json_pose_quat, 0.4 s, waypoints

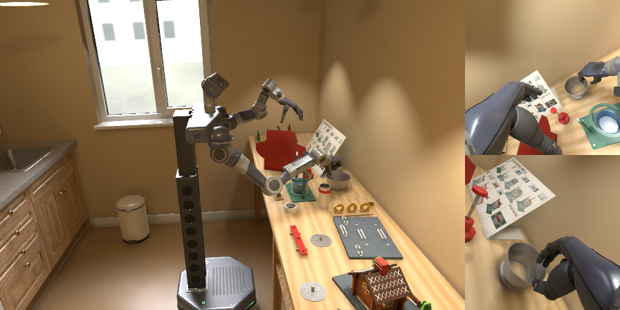R 703 -21 141, 28 24 -93, 68 63 37, 28, tips 14 25 124, 24 68 125, 6 68 125, -10 40 66, -22 39 60. L 498 129 409, 7 -6 -100, -99 -11 -6, 96, tips 15 12 123, 21 -106 124, 4 -106 125, -13 -107 122, -28 -104 102. Base. Camera 93 -1725 942, 3 93 -37, 100 -4 -4
{"right": {"position": [0.703, -0.021, 0.141], "rotation": [0.082, 0.394, 0.900, 0.169], "gripper": 0.028, "thumb": [0.014, 0.025, 0.124], "index": [0.024, 0.068, 0.125], "middle": [0.006, 0.068, 0.125], "ring": [-0.010, 0.040, 0.066], "little": [-0.022, 0.039, 0.060]}, "left": {"position": [0.498, 0.129, 0.409], "rotation": [0.001, -0.743, 0.668, -0.045], "gripper": 0.096, "thumb": [0.015, 0.012, 0.123], "index": [0.021, -0.106, 0.124], "middle": [0.004, -0.106, 0.125], "ring": [-0.013, -0.107, 0.122], "little": [-0.028, -0.104, 0.102]}, "base": [0.000, 0.000, 0.000]}

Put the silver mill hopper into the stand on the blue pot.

{"right": {"position": [0.710, -0.011, 0.119], "rotation": [0.070, 0.378, 0.907, 0.173], "thumb": [0.015, 0.025, 0.124], "middle": [0.006, 0.068, 0.126], "little": [-0.021, 0.039, 0.060]}, "left": {"position": [0.498, 0.128, 0.409]}}
